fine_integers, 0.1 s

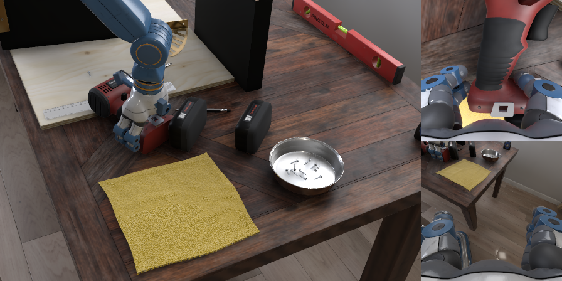R 393 -34 947, 34 81 -49, 94 -33 10, 115, tips 0 -72 116, 15 70 117, -15 70 117. L 257 537 803, -12 3 -99, 29 96 0, 69, tips 0 45 116, 15 -45 118, -15 -46 117. Camera 642 -267 1546, -21 72 -66, 95 32 4
39260,-3439,94688,-18700,-14060,-11856,11460,0,-7163,11576,1529,7044,11744,-1529,7044,11744,25661,53727,80261,-4350,-29829,-204,6852,0,4546,11594,1507,-4534,11773,-1515,-4598,11739

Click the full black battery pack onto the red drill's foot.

39258,-3437,94683,-18704,-14055,-11857,11460,0,-7162,11576,1529,7043,11744,-1529,7043,11744,25661,53762,80290,-4346,-29833,-221,6694,0,4636,11596,1507,-3993,11763,-1515,-4730,11736
